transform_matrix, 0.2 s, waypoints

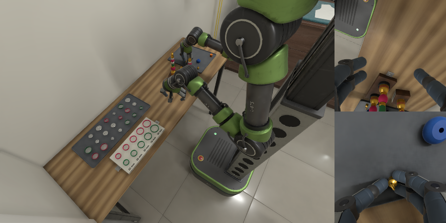R 529 -232 841, 1 0 -100, -97 24 0, 7, tips 0 -12 145, 12 12 147, -12 12 147. L 373 144 937, 10 -25 -96, 93 36 0, 71, tips 0 45 145, 12 -43 146, -12 -43 147. Base. Camera 29 603 1629, 38 -42 -82, -82 -57 -8
right matrix: -0.236 -0.972 0.006 0.529 -0.972 0.236 0.004 -0.232 -0.006 -0.005 -1.000 0.841; gripper: 0.007; thumb: 0.000 -0.012 0.145; index: 0.012 0.012 0.147; middle: -0.012 0.012 0.147
left matrix: -0.349 0.931 0.103 0.373 0.897 0.364 -0.252 0.144 -0.272 0.005 -0.962 0.937; gripper: 0.071; thumb: 0.000 0.045 0.145; index: 0.012 -0.043 0.146; middle: -0.012 -0.043 0.147
base: 0.000 0.000 0.000

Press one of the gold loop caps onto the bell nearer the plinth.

right matrix: -0.236 -0.972 0.004 0.529 -0.972 0.236 0.005 -0.232 -0.006 -0.002 -1.000 0.841; gripper: 0.004; thumb: 0.000 -0.011 0.145; index: 0.012 0.012 0.146; middle: -0.012 0.011 0.147
left matrix: -0.349 0.931 0.103 0.373 0.897 0.364 -0.251 0.144 -0.271 0.005 -0.962 0.937; gripper: 0.072
